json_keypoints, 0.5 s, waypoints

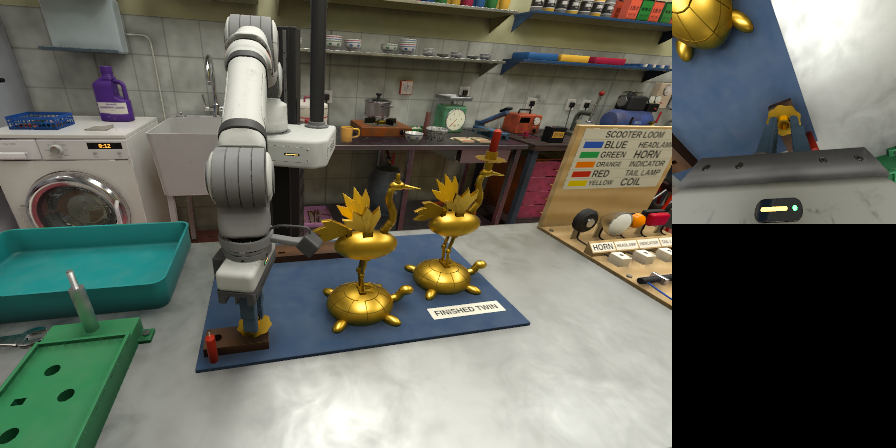R 769 194 57, 0 -1 -100, 100 3 0, 17. Camera 1118 340 408, -89 -7 -45, -11 99 5
{"arm": {"points": [768.9, 194.5, 177.3, 750.2, 193.0, 57.3, 787.5, 194.2, 57.3]}}

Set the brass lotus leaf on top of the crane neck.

{"arm": {"points": [758.5, 209.9, 301.8, 748.6, 208.9, 181.8, 768.6, 209.4, 181.8]}}
